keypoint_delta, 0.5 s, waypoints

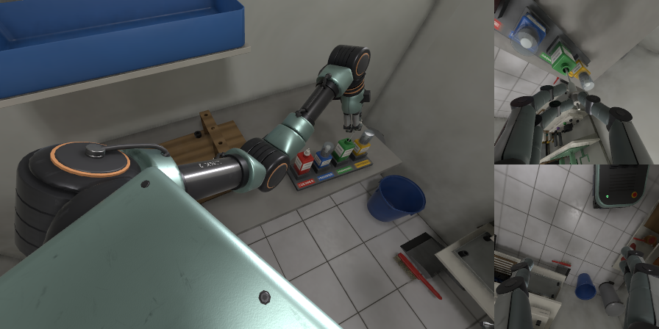R 515 508 -83, 0 100 0, -77 0 64, 126, tips 0 -75 146, 12 74 147, -12 74 147. L 349 471 494, 48 87 7, 40 -29 87, 10, tips 0 10 146, 12 -23 147, -12 -11 144. Base. Head 40 55. Camera 691, 0 82 57, 100 0 0

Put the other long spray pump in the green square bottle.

R499501500500499500500499500i500500500m500500500 L500545500496503491504497509t500494498i500500500m500506497 B500500500 E499500
